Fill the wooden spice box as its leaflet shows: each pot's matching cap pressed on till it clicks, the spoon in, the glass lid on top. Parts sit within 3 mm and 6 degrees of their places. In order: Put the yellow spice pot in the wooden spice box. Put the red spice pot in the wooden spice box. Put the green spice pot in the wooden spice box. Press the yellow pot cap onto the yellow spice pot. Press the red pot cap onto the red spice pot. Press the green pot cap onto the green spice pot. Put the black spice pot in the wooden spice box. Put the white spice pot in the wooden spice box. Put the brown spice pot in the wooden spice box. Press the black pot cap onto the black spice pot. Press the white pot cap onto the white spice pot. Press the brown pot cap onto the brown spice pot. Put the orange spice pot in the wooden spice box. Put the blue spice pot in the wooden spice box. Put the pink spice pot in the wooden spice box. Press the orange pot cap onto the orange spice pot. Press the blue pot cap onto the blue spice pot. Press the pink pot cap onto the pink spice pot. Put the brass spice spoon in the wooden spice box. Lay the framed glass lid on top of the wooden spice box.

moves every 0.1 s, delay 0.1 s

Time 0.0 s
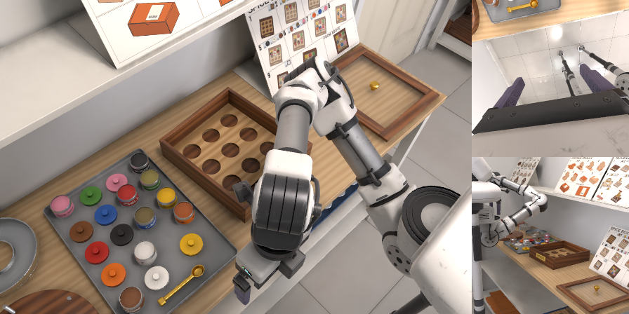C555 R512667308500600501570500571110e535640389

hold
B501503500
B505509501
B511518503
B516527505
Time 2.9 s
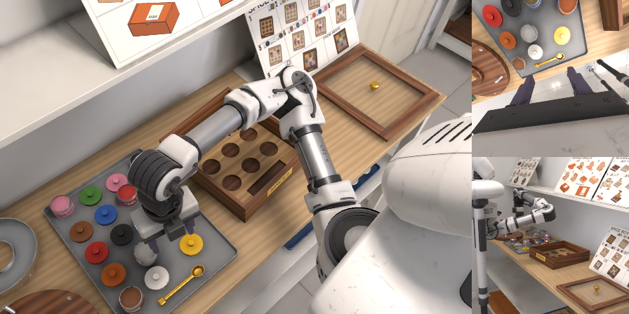C555 R467697339500600500586500551066e530657401

R488530544501508500500
R488531543500508501500
R488531544500509500500
R488530544500509500500
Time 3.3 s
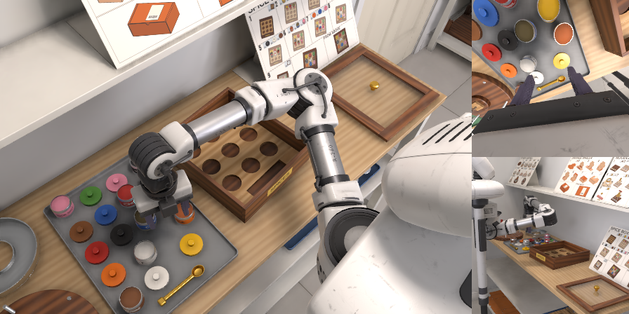C555 R462710358500600499592500540066e538663404

R488530544501508500500
R488530543501508501500
R490525538500508501500
R492519530500508500500
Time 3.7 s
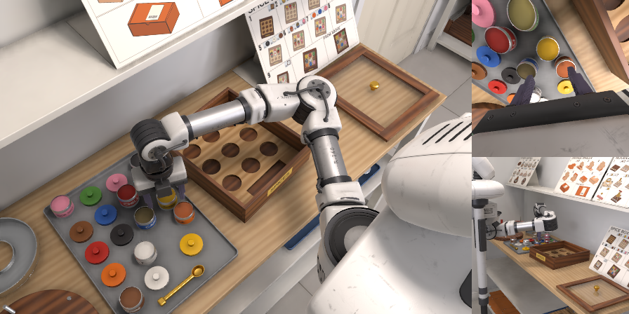C555 R458722375500600499596500529066e542671406

R494513521501506500500
R496509513
R498504507500501501500
hold
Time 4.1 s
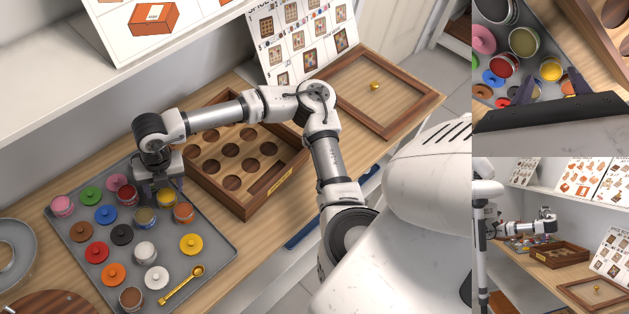C555 R456726382500600500597500524066e542673406

R500499500500501500500
hold
hold
hold
R500510498
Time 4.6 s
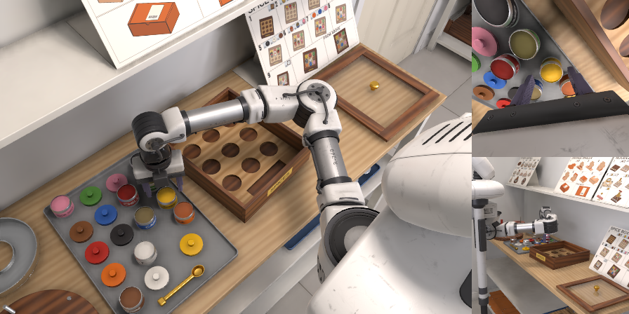C555 R456726382500600500597500523066e542672406

R501519497
R501522498
R501518500500500500460
R500512500500500500460
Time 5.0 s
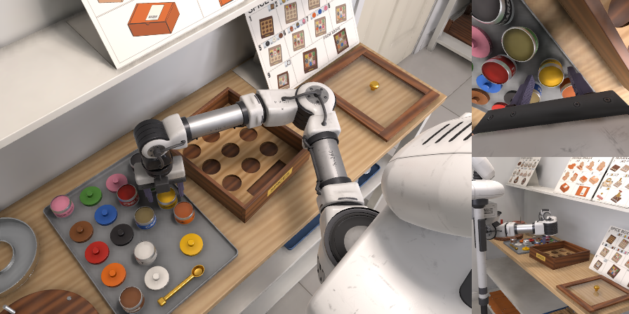C555 R456733381500600500597500523066e542676407

R500506500500500500460
R500501499500500500460
R500501500500500500490
R500501500500500500490
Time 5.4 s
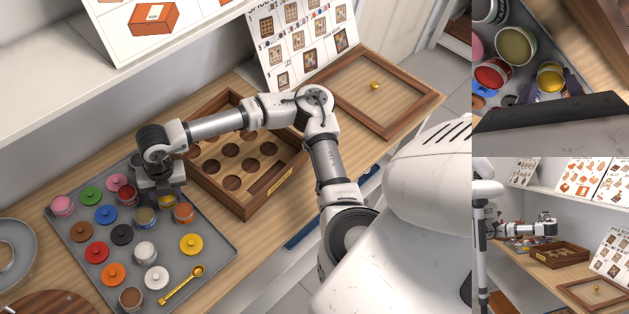C555 R456735381500600500597500523049e542677407

R500501500500500500490
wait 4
R500490500
R501479502
R503467510500501500500
R507462519500502500500
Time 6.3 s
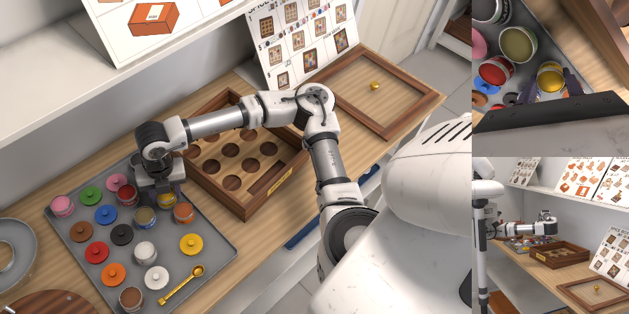C555 R456729382500600500597500523049e543673407

R510464529500504500500
R513470535500505500500
R514476540500506500500
R515482543500506500500
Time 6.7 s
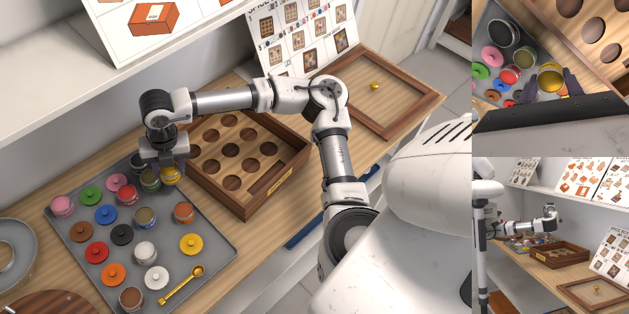C555 R461715394500600500599500517049e550667406

R515488544500505500500
R515495544500505500500
R513502539501506500500
R511507530501506500500
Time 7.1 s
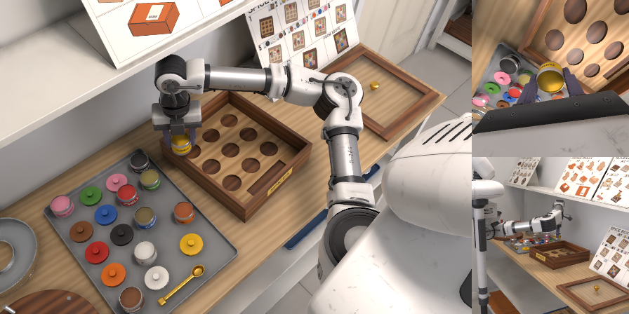C555 R467711412500600499600500509049e556667406

R507508520501504500500
R504507512500502500500
R502505505
hold
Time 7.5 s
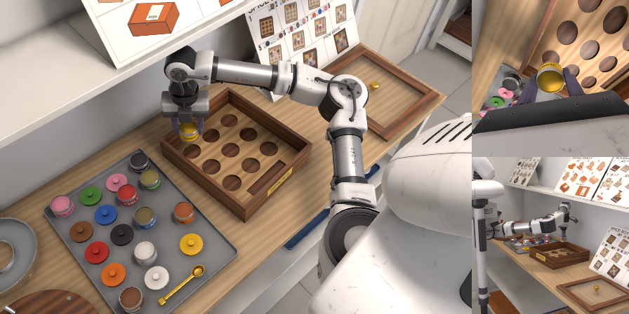C555 R470714420500600500600500504049e558669406

R500500500
hold
hold
R499509500
R499519499
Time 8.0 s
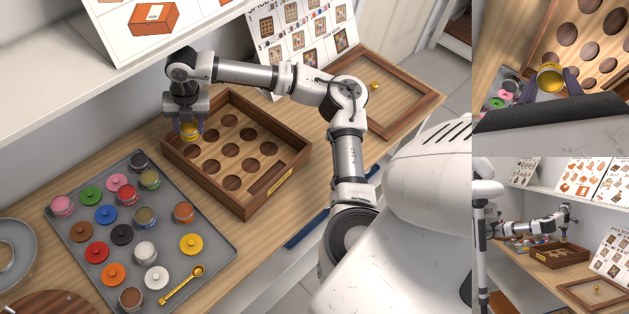C555 R470716420500600500600500504049e558669406

R499528499
R500531500
R500529500
R500523500
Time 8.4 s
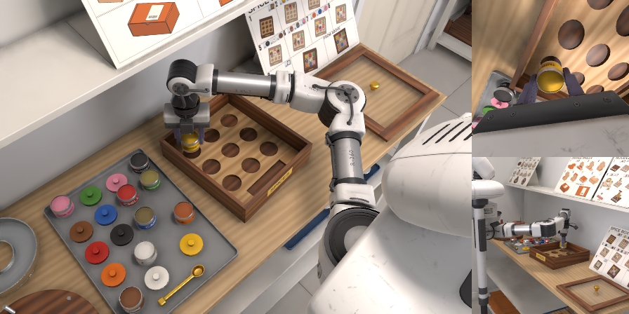C555 R470728420500600500600500504049e559675407

R500517500
R500512500
R500508500
R500505500500500500510
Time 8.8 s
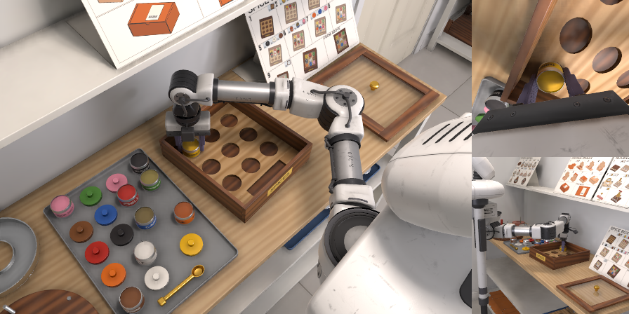C555 R470734420500600500600500504049e559678407

hold
hold
hold
hold
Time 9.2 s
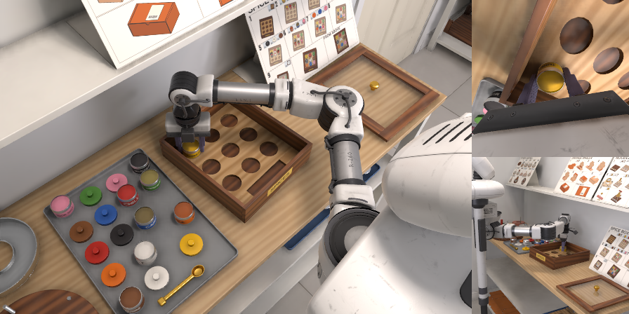C555 R470734420500600500600500504059e559678407

hold
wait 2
R500489500
R500477500
R497463497
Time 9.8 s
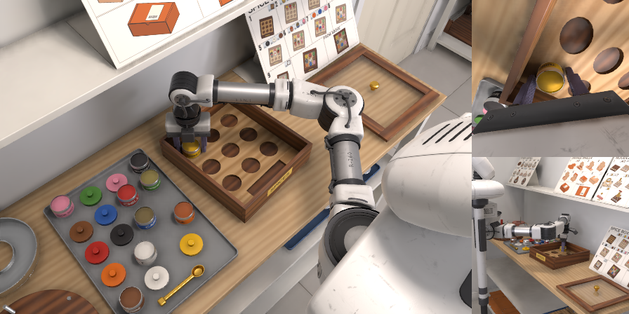C555 R470731420500600500600500504059e559676407

R492458492500500500508
R481466482
R470481472
R463494465
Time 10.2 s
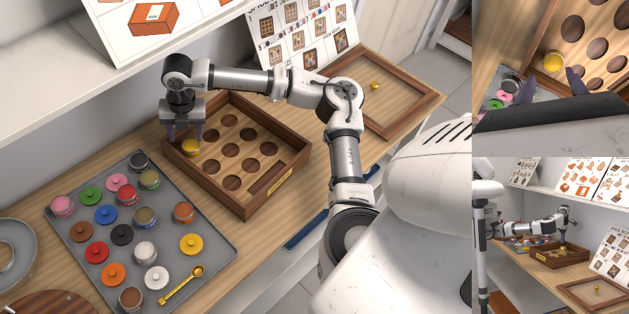C555 R464717415500600500600500504067e552669406

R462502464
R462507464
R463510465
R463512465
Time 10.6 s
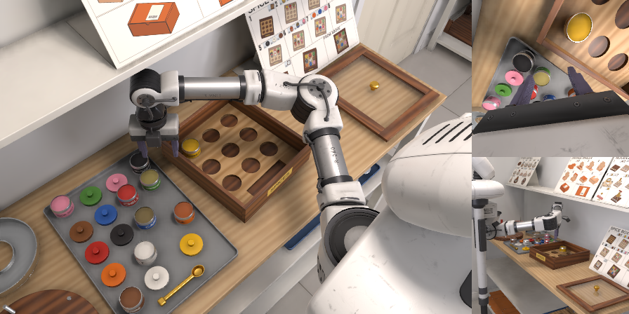C555 R448718400500600500600500504067e536668405

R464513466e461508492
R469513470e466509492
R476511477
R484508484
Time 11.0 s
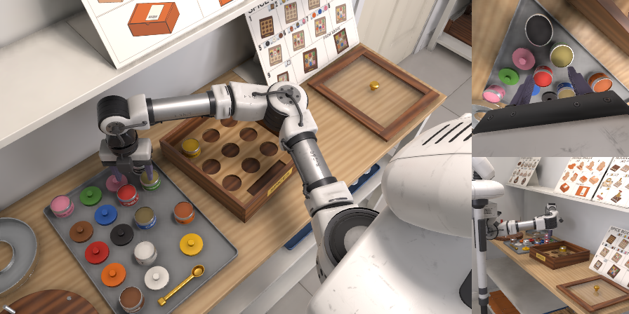C555 R435723387500600500600500504067e522671402

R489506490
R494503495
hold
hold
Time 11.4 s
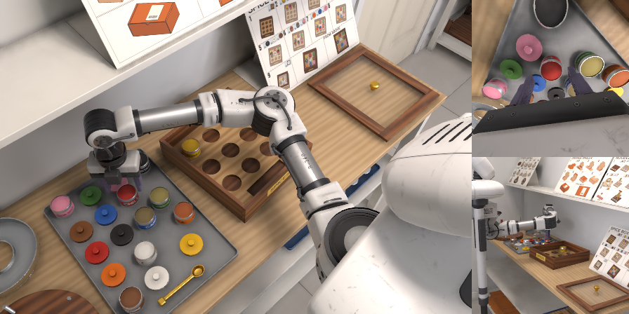C555 R431725383500600500600500504067e519672400

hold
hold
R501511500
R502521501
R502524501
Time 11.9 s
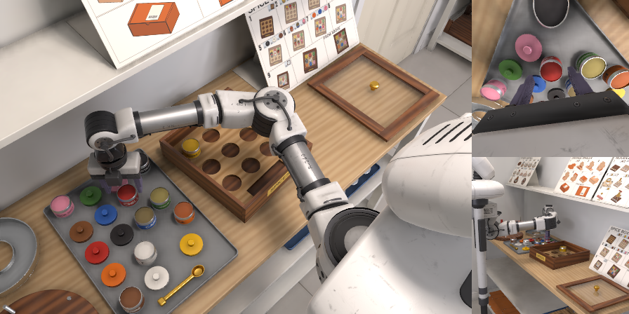C555 R431729383500600500600500504067e519674401

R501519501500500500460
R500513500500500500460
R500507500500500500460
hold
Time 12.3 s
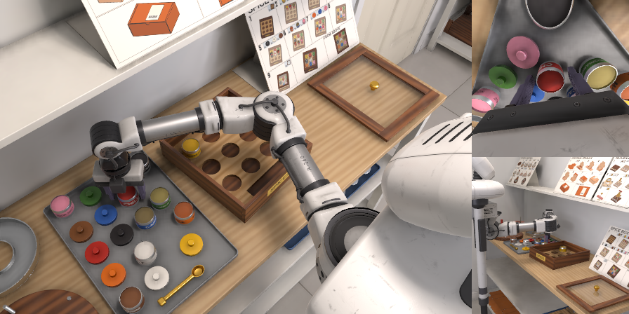C555 R431735383500600500600500504054e519677401

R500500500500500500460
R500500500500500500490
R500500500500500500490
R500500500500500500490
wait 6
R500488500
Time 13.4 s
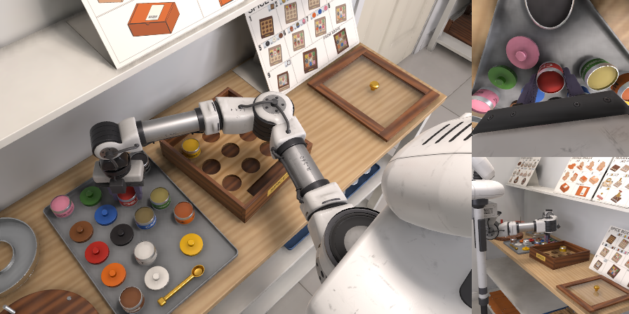C555 R431735383500600500600500504049e519677401

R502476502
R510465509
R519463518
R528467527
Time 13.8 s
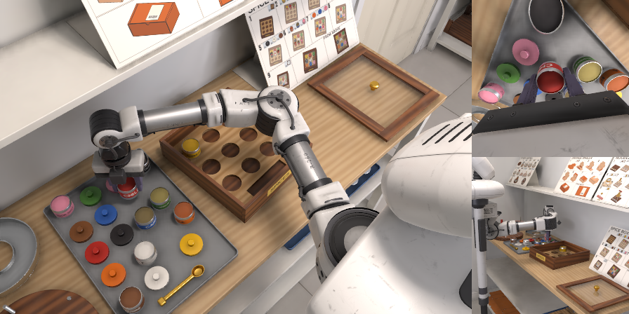C555 R435723387500600500600500504049e524671402

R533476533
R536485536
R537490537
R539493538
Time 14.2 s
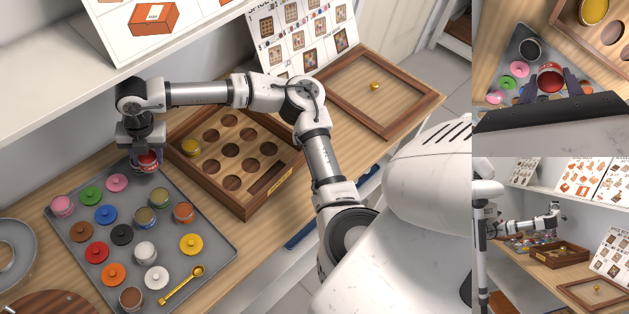C555 R450715401500600500600500504049e539668405

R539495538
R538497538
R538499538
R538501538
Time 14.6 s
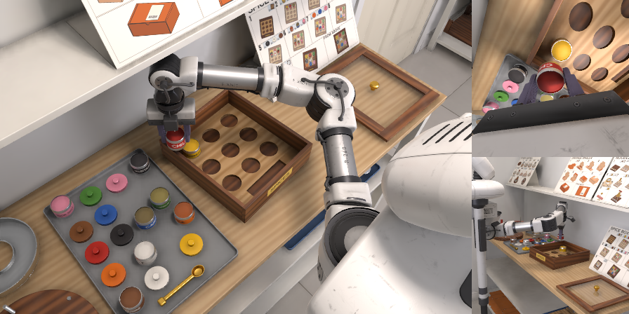C555 R466714417500600500600500504049e554668406

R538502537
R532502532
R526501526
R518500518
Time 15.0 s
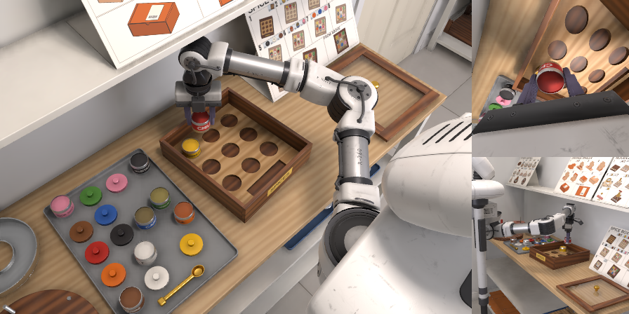C555 R479715430500600499600500504049e565669406

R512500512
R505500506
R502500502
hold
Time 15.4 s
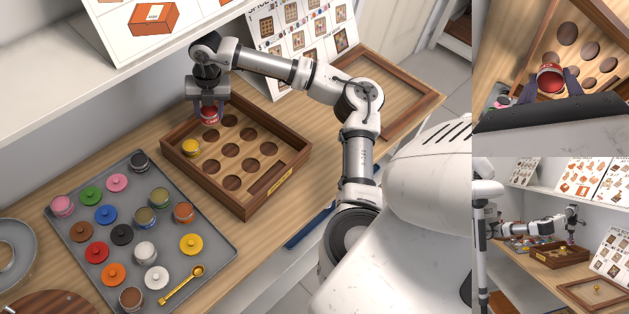C555 R483715434500600499600500504049e567669405

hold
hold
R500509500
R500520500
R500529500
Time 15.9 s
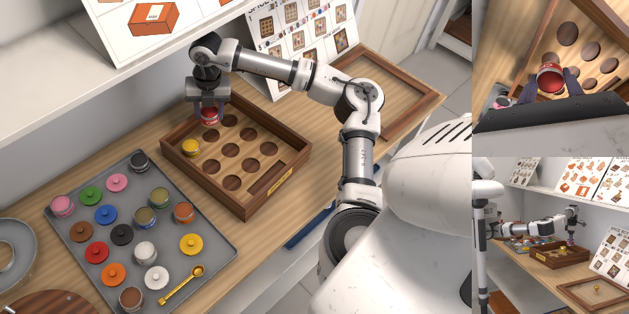C555 R483718434500600499600500504049e567671406

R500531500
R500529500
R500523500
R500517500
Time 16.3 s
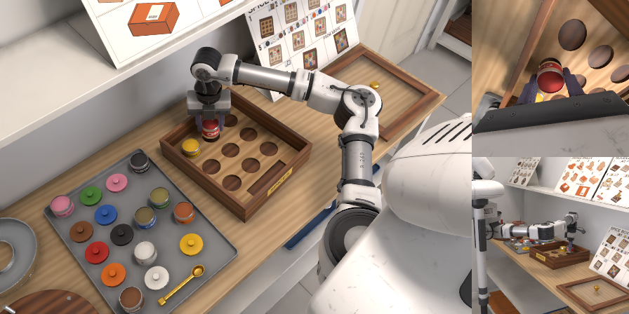C555 R483730434500600499600500504049e568677406

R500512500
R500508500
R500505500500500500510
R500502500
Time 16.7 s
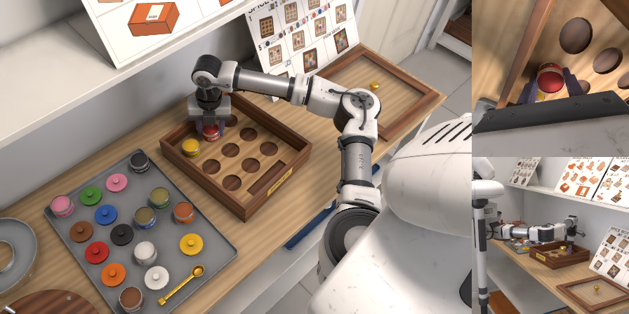C555 R483734434500600499600500504049e568679406

hold
hold
hold
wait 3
R500489500
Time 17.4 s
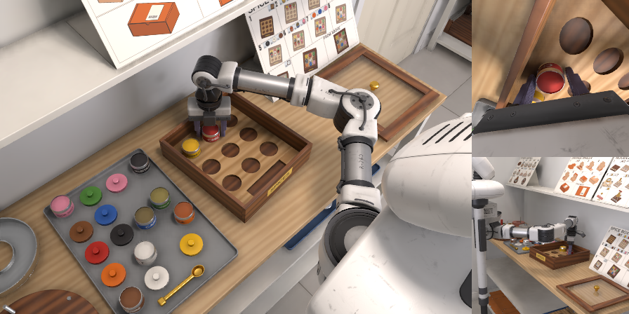C555 R483734434500600499600500504059e568679406

R498477498
R492468487
R485467474500500500507e491486500
R479472463e486489501
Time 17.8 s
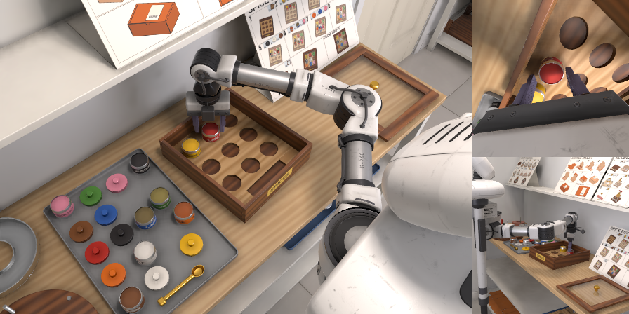C555 R481725430500600500600500504059e566673406

R475481457
R473488453
R473492452
R473495452
